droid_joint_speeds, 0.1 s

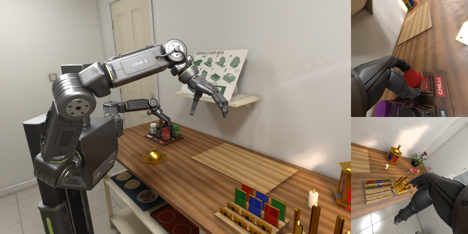R joints 151 15 -130 65 126 -73 36, 568 -107 1299, 0 0 -100, 100 0 0, 81, tips 13 -10 103, 18 89 104, 3 90 105, -11 90 102, -24 88 86. L joints 84 124 -89 83 124 -63 -57, 217 671 953, 0 0 -100, -99 13 0, 44, tips 12 -10 104, 21 -66 105, 6 -67 105, -8 -34 48, -18 -34 44. Torso joints 671. Base. Camera 619 -786 1491, -21 93 -29, 98 20 -5

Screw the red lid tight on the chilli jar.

[-0.01, -0.01, 0.00, -0.02, 0.00, 0.00, 0.00, 0.00, 0.000, 0.000, 0.000, 0.000, 0.000, 0.000, 0.000, 0.000, 0.000, 0.000, 0.000, 0.000, 0.000, 0.000, 0.000, -1.06, 0.36, 0.15, 0.91, -0.98, 1.47, 2.77, 0.41, 0.000, 0.000, 0.000, 0.000, 0.000, 0.000, 0.000, 0.000, 0.000, 0.000, 0.000, 0.000, 0.000, 0.000, 0.000, 0.000, 0.000, 0.000, 0.00]
